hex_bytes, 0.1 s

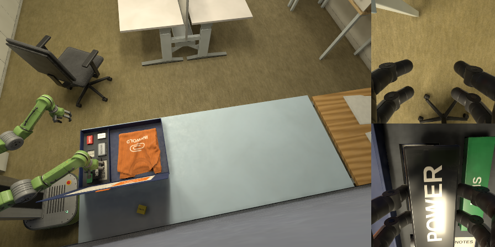R -570 1385 299, 0 100 -1, -98 0 -19, 50, tips 18 -33 146, 18 34 146, -18 34 146, -18 -33 146. L -883 1393 677, 0 100 0, -98 0 -19, 47, tips 18 32 147, 18 -32 147, -18 -32 146, -18 31 146. Base. Camera 1459, 2 91 42, 100 -2 0

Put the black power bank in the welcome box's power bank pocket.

7F57D7834800800800B81800800800800800800800800800800800800800800800800800800A0A800800800800800800800800800800800800800800800
